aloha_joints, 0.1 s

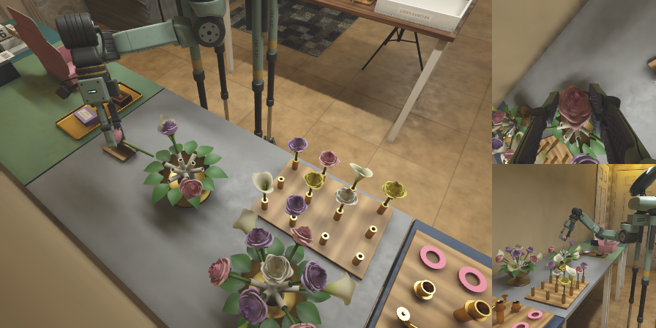R joints 63 83 -57 112 -93 95 101, 743 -50 212, 42 24 -88, -72 -49 -48, 44. Torso joints 577. Base. Camera 1110 440 737, -58 -21 -79, -31 95 -3
[1.105, 1.443, -0.998, 1.948, -1.621, 1.665, 1.765, 0.37, 0.577, 0.000, 0.000, 0.000]

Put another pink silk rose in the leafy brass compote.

[1.115, 1.417, -1.024, 1.976, -1.646, 1.649, 1.772, 0.36, 0.577, 0.000, 0.000, 0.000]
